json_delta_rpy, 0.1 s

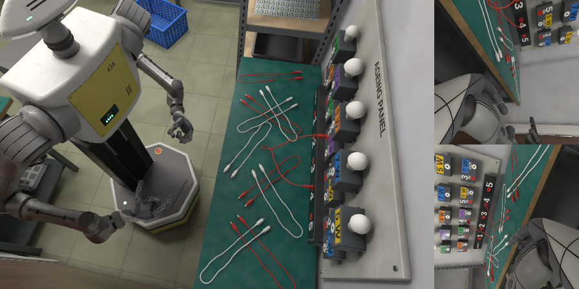R 293 -152 928, 3 97 23, 86 9 -50, 74, tips 9 -10 133, 17 112 134, 7 47 80, -10 43 71. L 237 85 879, 10 -96 27, -90 3 43, 11, tips 16 -31 123, 18 -70 124, 7 -47 80, -11 -44 71. Base. Camera 636 -297 1868, -21 39 -90, 90 44 -2

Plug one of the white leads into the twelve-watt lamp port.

{"base": {"forward": 0.0, "left": 9.2, "turn_left": 3.5}}
